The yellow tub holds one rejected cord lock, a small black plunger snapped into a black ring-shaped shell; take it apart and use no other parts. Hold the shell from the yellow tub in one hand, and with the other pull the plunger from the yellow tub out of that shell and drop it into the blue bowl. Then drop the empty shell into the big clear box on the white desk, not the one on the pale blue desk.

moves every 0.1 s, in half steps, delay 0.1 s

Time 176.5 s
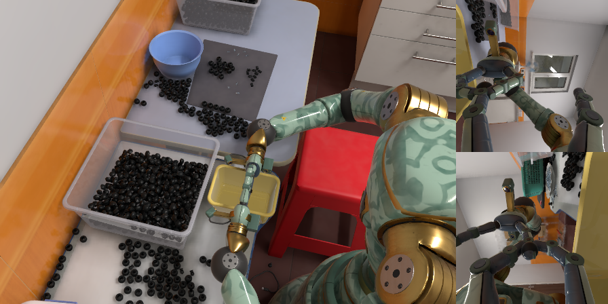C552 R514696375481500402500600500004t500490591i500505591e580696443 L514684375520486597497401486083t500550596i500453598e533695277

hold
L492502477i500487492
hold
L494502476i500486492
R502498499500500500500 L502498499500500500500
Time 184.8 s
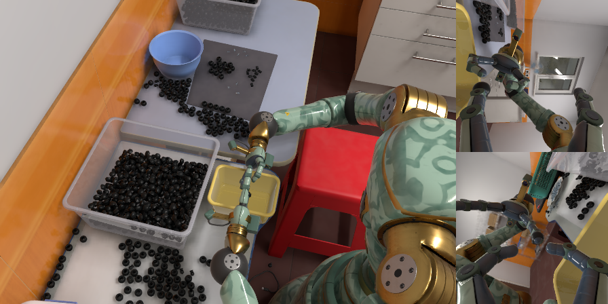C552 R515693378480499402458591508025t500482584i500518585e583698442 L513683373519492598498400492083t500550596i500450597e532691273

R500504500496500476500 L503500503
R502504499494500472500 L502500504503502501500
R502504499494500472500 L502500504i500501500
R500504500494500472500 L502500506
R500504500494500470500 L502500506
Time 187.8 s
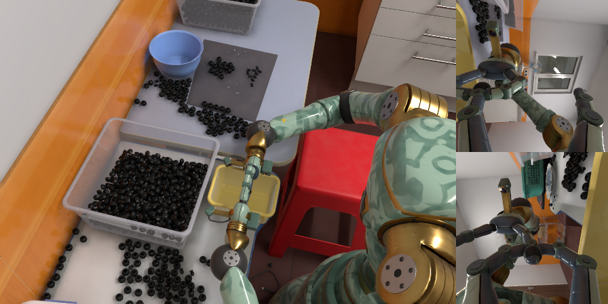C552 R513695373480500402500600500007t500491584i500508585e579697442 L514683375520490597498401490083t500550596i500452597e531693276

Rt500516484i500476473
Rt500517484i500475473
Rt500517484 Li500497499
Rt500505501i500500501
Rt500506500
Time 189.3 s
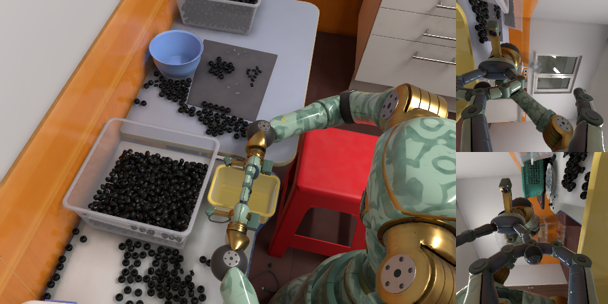C552 R513695373481500402500600500004t500493585i500507587e579697442 L514683375520489597498401489083t500550596i500451597e532693276

R502500510t500520479i500473466
R502500510t500521477i500473464 L498500490
R503500512
R504500514t500522476i500473463 L499500487
R504500514t500522475i500473462 Li500497498
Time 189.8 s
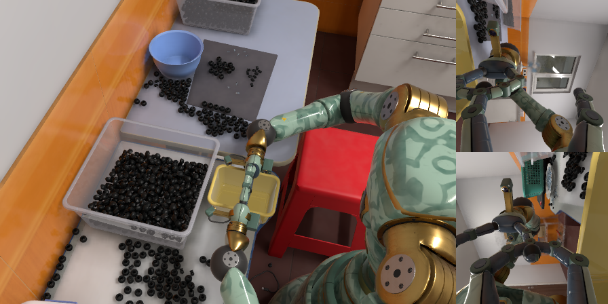C552 R514695374481500402500600500003t500493587i500506588e580697442 L514683375520488597498401488083t500550596i500452597e532694276

R504500515t500523474i500473461 L498500486i500496498
R503500516t500523473 L497500484
R503500518i500472459 Li500495497
Rt500524472 L497500482i500494497
hold
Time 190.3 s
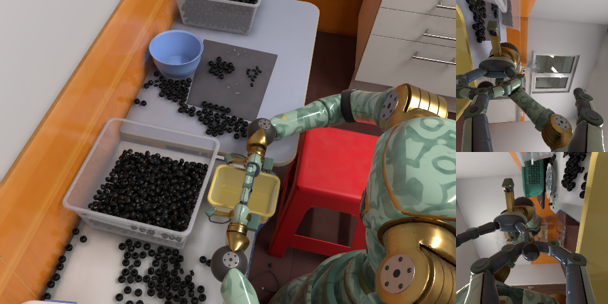C552 R514695374481500402500600500003t500492589i500505590e580696442 L514683375520487597498401487083t500550596i500454598e533694276

Rt500525469i500472457 Li500493496
Li500493496
Li500492496
R503500518 L497500482
R502500521 L494500476i500492496
R504502524 L494500472
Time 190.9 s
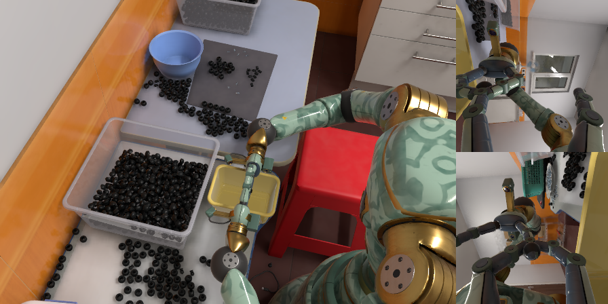C552 R514695374481500402500600500003t500493590i500506591e580696442 L514683375520487597498401487083t500550596i500452598e533694276

R505502526t500524467i500472454 L493500468i500491495
R502498499500500500500 L503498501500500500500
L503500501
Rt500523470i500471454 L501502493i500494496
Rt500521474 Li500498498
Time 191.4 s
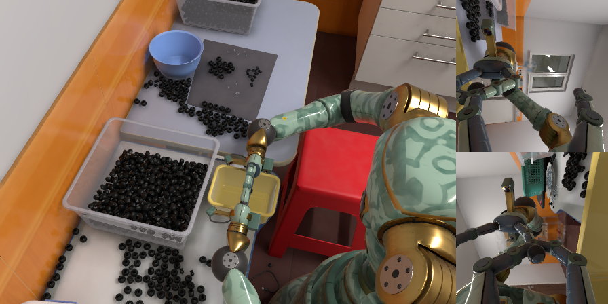C552 R514695374481500402500600500000t500496586i500507591e580697442 L514683375520483597497401484083t500550596i500446595e534696277

R502498506 Li500499498
R503498507 Li500500499
R503498512t500522473 L497502488i500500499
R504498515 L496502485494500501500i500500499
R504500520i500470453 L497502482492498501500i500499499
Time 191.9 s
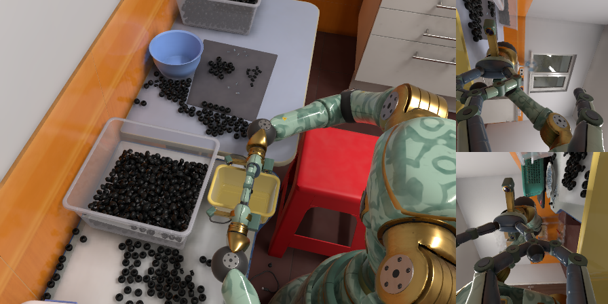C552 R514695374481500402500600500001t500496588i500508592e580697442 L514683375520484597497401485083t500550596i500449596e534696277

R503500523t500522470i500470452 L495502478491498504500i500499499
R505500526 L492502475491498504500
R505502531t500523468 L491502473488498503500
R501500497500500500500t500524467 L502498499500500500500
R502498499t500524465i500471451 L502498499
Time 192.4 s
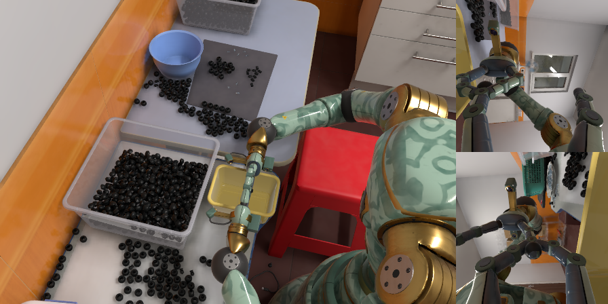C552 R514695375482500402500600500003t500493592i500507593e580696442 L514684374520486597497401486083t500550596i500453598e534695276

Rt500521470
Rt500520474
Li500503501
R502498510 L496502486494498502500i500504501
R505500526 L491502469488498503500i500505501
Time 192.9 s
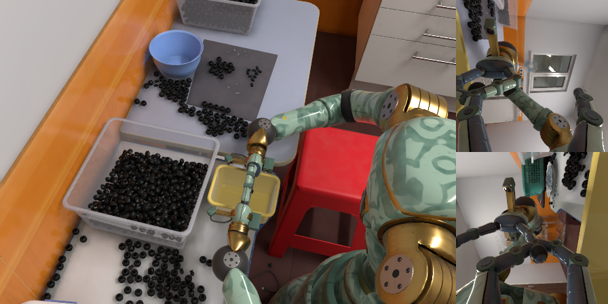C552 R514695374481500402500600500000t500498587i500509592e580696442 L514683375520484597497401485083t500550596i500447595e534696277

R506502539498502501500 L486502458486498504500
R502498499500500500500t500523468 L502498499500500500500i500500499
Rt500525463i500471449 L503498501
Rt500523466i500471453 Li500498498
Rt500521470i500469452 Li500501500
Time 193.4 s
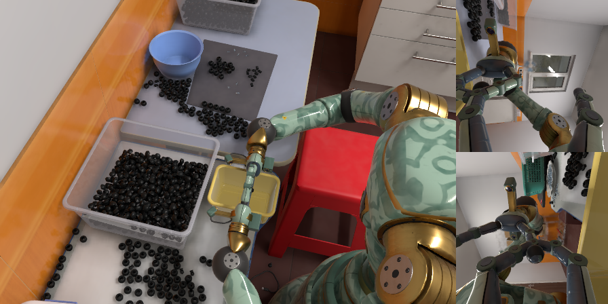C552 R514695374482500402500600500000t500497589i500508592e580697442 L514683375520484597496401484083t500550596i500450596e534696277

Rt500520472
hold
R502498506 L499500494496500502500
R503498507 Li500503500
R501500508 L497500493494498502500i500503500
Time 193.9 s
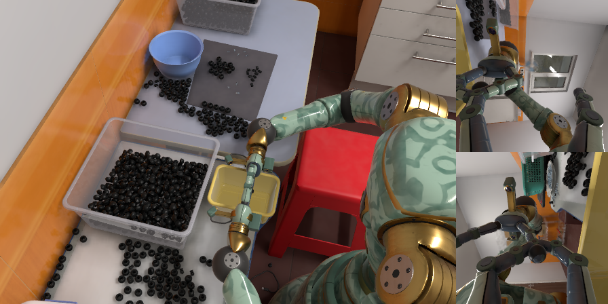C552 R514695374482500402500600500000t500498588i500509592e580697442 L515683375520486597497401486083t500550596i500449596e534695277

R501500508 L496500491
R502500510500502500500 L495500489494500502500
R503500512 L496500486494500502500i500503501
R502502514 L496500486
R502502514498502501500 L494500485493498503500
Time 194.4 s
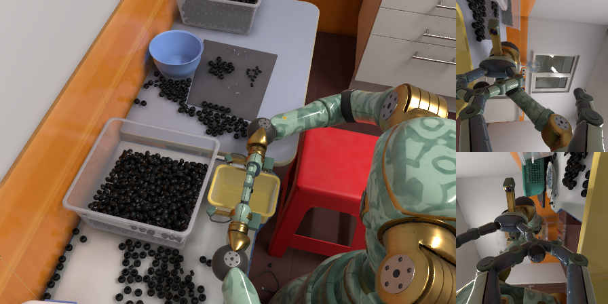C552 R514695374481500402500600500000t500497588i500508592e580697442 L514683375520487597497401488083t500550596i500450597e533695277

R502502514t500521471 Li500503500
R503502516 L495498483493498503500i500503500
Rt500521470
R503502516
L495498483492500501500
hold
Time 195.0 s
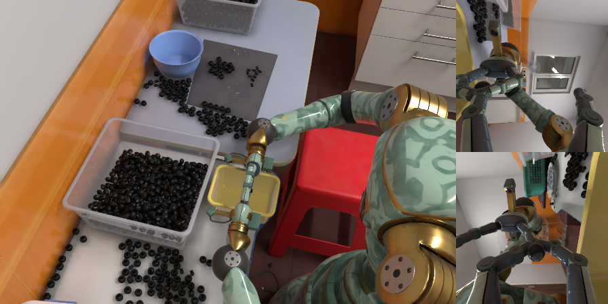C552 R514695375481499402500600499000t500497589i500508592e580697442 L514684375519488597498401488083t500550596i500451597e533694276

hold
R503502516502502506500 L495500483
R503502516503502512500
R503502516504502514500
R504502515504502514500
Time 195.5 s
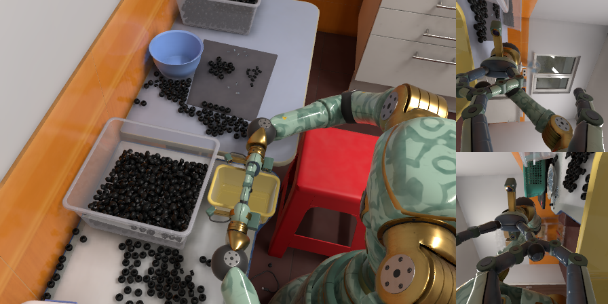C552 R514695375481499402496600500000t500497589i500508592e580697442 L514684375520488597497401488083t500550596i500451597e532694277

R504502515504500514500
R503502516504500514500 Li500503499
R503502516502502510500 L495498483
hold
hold
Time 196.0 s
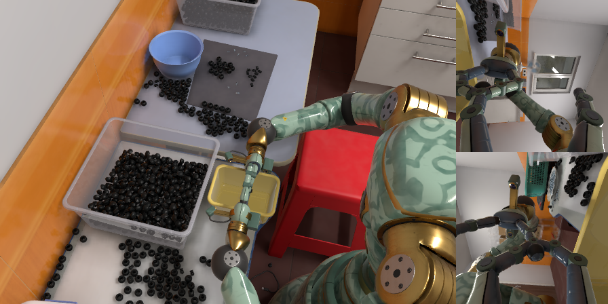C552 R514695375481500402485599503000t500497589i500508592e581698441 L514684375520488597497401488083t500550596i500451597e532694277

R503500516
R503500516499500498500
R503502516498500490500
R503502516497500482500 Li500503500
R503500516495502478500 Li500504500
R503500516494502476500
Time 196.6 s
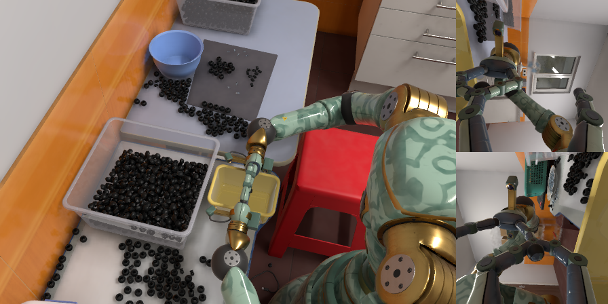C552 R514695375481500402492600501000t500497589i500508592e580697442 L514683375520488597497401489083t500550596i500450596e532694277

R504502515493500475500
R504502515495500478500 Li500503500
R504500515500500496500
R504500515504502514500
R504502515505502522500
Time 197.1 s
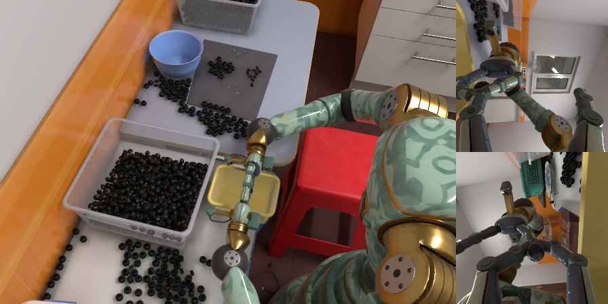C552 R514695375481500402508600498001t500496589i500508592e580696443 L514683375520488597497401489083t500550596i500451597e532694277

R503502516504500524500 Li500503500
R503502516504500524500
R503502516503502523500
R504500515504502514500
R504502515502500506500
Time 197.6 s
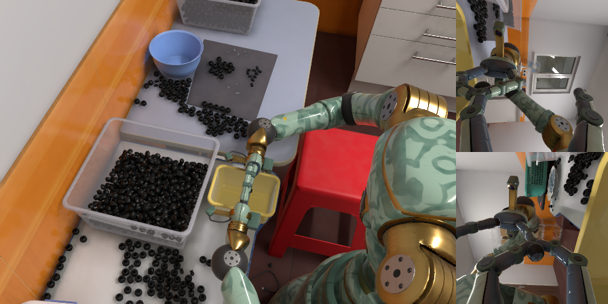C552 R514695375480499402487599502000t500496589i500508592e581698441 L514684375520488597497401489083t500550596i500451597e532694277

R503502516
hold
hold
R504502515499502492500
R504502515497502482500
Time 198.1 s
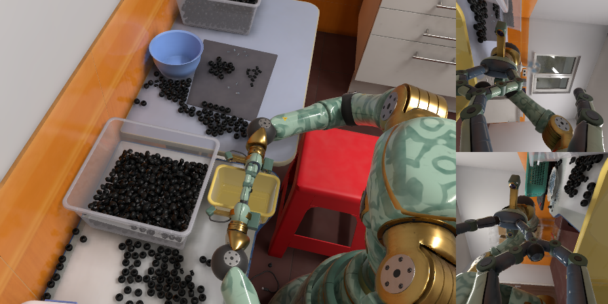C552 R514695375481500402485599503000t500497589i500508592e581698441 L514684375520488597497401489083t500550596i500451597e532694277

R503502516494500476500
R503502516493500475500
R503500516493500475500
R504500515495500478500
R504502515500502496500
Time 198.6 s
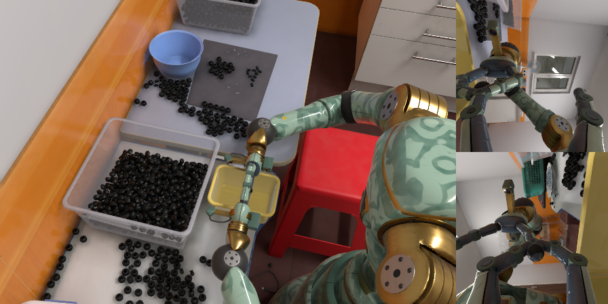C552 R514695375481499402503600499000t500497589i500508592e580697442 L514684375520488597497401489083t500550596i500451597e532694277

R504502515504502514500
R504502515505500522500
R504502514504500524500
R502502514504502524500
R503500516505502522500
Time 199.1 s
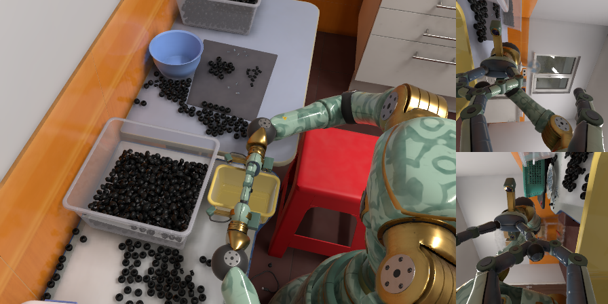C552 R514695375481499402495600500000t500497589i500508592e580697442 L514684375520488597497401489083t500550596i500451597e532694277

R503500516502500510500
R504502515498500496500
R504502515497500488500
R504502515498500486500
R503502516498502486500
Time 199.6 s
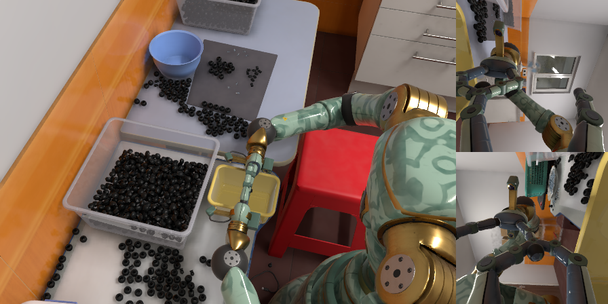C552 R514695375481499402491600501000t500497589i500508592e581698441 L514683375520488597497401489083t500550596i500451597e532694277

R503502516497502488500
R504502515499500492500
R504500515498500496500
hold
hold
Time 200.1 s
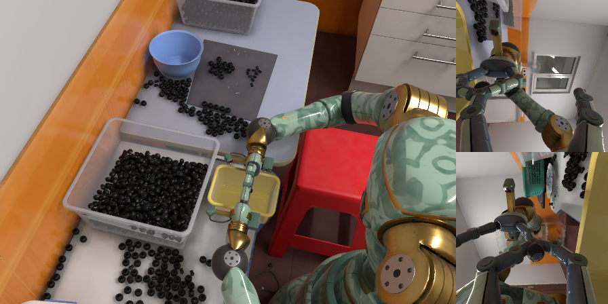C552 R514695375481500402500600500000t500497589i500508592e580697442 L514684375520488597497401489083t500550596i500451597e532694277

hold
hold
R503500518 L494500481
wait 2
R503500518502502510500
R503500518504502520500
R503502518505500522500 Li500501499
R503502518503500518500
